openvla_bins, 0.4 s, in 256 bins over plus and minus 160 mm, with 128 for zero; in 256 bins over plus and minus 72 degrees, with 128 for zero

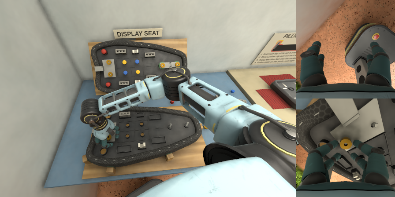R -178 192 574, 7 67 74, 48 -67 57, 34, tips 18 -25 131, 19 25 131, -19 21 130, -19 -21 130. L -285 789 600, 0 64 77, 54 -64 54, 112, tips 19 66 131, 19 -66 131, -19 -66 131, -19 66 131. Base. Head -29 50. Camera 1452, 0 -64 -77

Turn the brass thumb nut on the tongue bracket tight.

129 126 130 128 115 113 37 128 134 127 128 120 126 128 120 126 128 135 126 128 128 128 128 128 128 255 128 128 128 128 128 128 128 128 128 128 128 128 128 128 128 128 128
